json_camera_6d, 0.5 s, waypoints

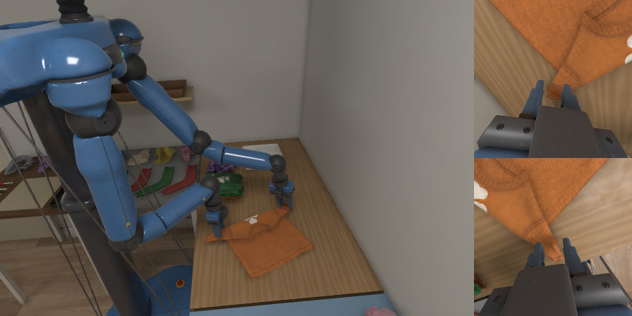R -71 289 1106, 12 85 52, -18 53 -83, 36. L 213 203 1217, 25 81 54, -86 -7 50, 34. Camera 895, -5 -85 -53
{"right": {"position": [-0.071, 0.289, 1.106], "rotation": [0.976, -0.005, -0.216, -0.181, 0.529, -0.829], "gripper": 0.036}, "left": {"position": [0.213, 0.203, 1.217], "rotation": [-0.442, 0.586, -0.679, -0.862, -0.067, 0.502], "gripper": 0.034}}

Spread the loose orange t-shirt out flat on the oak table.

{"right": {"position": [0.006, 0.286, 1.111], "rotation": [0.953, -0.268, 0.140, 0.258, 0.483, -0.837], "gripper": 0.036}, "left": {"position": [0.173, 0.235, 1.177], "rotation": [-0.791, 0.428, -0.437, -0.589, -0.342, 0.732], "gripper": 0.037}}
